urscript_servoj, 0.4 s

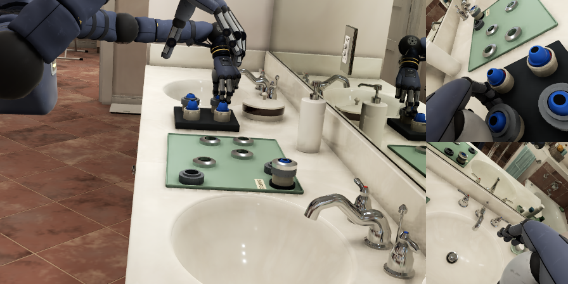R joints 87 88 -41 119 -92 102 -141, 391 -420 335, 0 0 -100, 98 -20 0, 96, tips 15 -12 123, 21 106 124, 4 106 125, -13 107 122, -28 104 102. L joints 76 46 -69 41 112 -89 -88, 614 398 64, 0 0 -100, -15 99 0, 52, tips 16 -12 124, 24 -79 125, 6 -79 125, -10 -43 56, -22 -42 51. Torso joints 711. Base. Camera 202 -1426 497, 21 93 -29, 98 -19 8
servoj([1.5171, 1.5363, -0.7182, 2.0822, -1.6116, 1.7871, -2.4600]) # right
rq_move(0) # right
set_thumb([0.015, -0.012, 0.123]) # right
set_index([0.021, 0.106, 0.124]) # right
set_middle([0.004, 0.106, 0.125]) # right
set_ring([-0.013, 0.107, 0.122]) # right
set_little([-0.028, 0.104, 0.102]) # right
servoj([1.3257, 0.8049, -1.1994, 0.7242, 1.9613, -1.5471, -1.5361]) # left
rq_move(117) # left
set_thumb([0.016, -0.012, 0.124]) # left
set_index([0.024, -0.079, 0.125]) # left
set_middle([0.006, -0.079, 0.125]) # left
set_ring([-0.010, -0.043, 0.056]) # left
set_little([-0.022, -0.042, 0.051]) # left
set_torso([0.711])
set_base([0.000, 0.000, 0.0000])

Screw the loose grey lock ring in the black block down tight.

servoj([1.5138, 1.5373, -0.7193, 2.0788, -1.6129, 1.7831, -2.4634]) # right
servoj([1.2572, 1.0674, -1.2566, 1.2372, 1.8130, -1.0413, -0.7000]) # left
rq_move(99) # left
set_thumb([0.017, -0.009, 0.124]) # left
set_index([0.024, -0.082, 0.125]) # left
set_middle([0.006, -0.082, 0.125]) # left
set_little([-0.021, -0.042, 0.051]) # left
